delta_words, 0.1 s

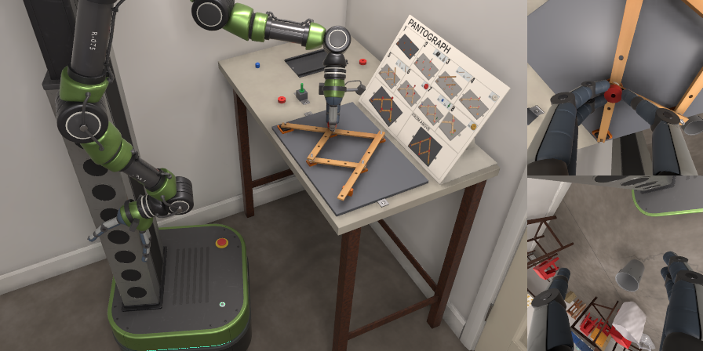R -429 1151 961, -52 85 -14, 85 52 -1, 126, tips 0 -75 146, 12 74 147, -12 74 147. L 159 1013 1286, 0 100 1, -11 1 -99, 16, tips 0 17 145, 12 -16 146, -12 -17 147. Base. Camera 1869, -3 69 73, 100 4 0

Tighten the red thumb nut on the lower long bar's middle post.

R right 0 tipaway 0 L left 1 down 1 away 1 cw 33 tipleft 1 close 15t500490496i500507498m500509497 B500500500
